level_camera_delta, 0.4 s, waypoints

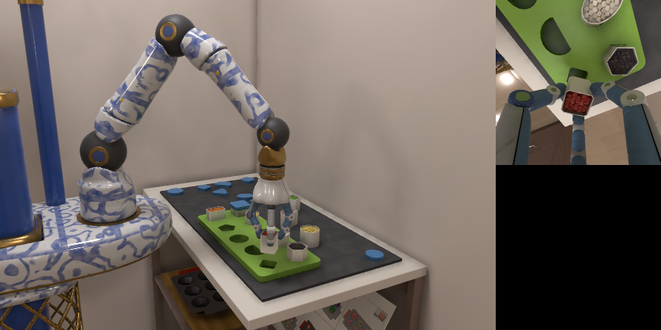R 54 438 946, -1 100 0, 84 1 -54, 36, tips 0 -26 147, 23 13 147, -22 13 146. Base. Camera 542, 0 27 96, 100 0 0

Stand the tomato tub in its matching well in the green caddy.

R499533501501501500485t500513495i482490492m516492493 B500500500
